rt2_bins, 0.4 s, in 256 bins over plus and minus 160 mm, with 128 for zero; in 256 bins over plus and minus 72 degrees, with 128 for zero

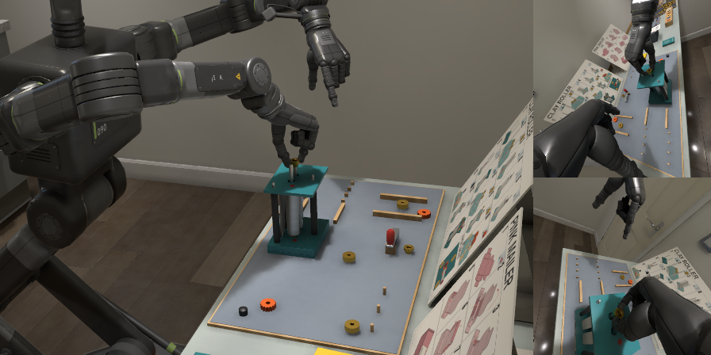R 482 17 190, 1 -1 -100, 63 78 0, 7, tips 16 32 124, 16 61 125, 7 46 63, -10 43 56, -22 42 51. L 482 241 245, -1 0 -100, -64 77 0, 72, tips 15 12 123, 15 -106 124, 6 -43 74, -10 -40 66, -21 -39 60. Base. Camera 895 -1253 821, -31 84 -45, 94 32 -6

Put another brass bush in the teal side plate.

0 128 128 121 128 128 128 255 128 128 128 128 128 128 128 128 128 128 128 128 128 128 128 128 128 128 128 128 128 63 128 128 128 128 128 128 128 128 128 128 128 128 128 128 128 128 128 128
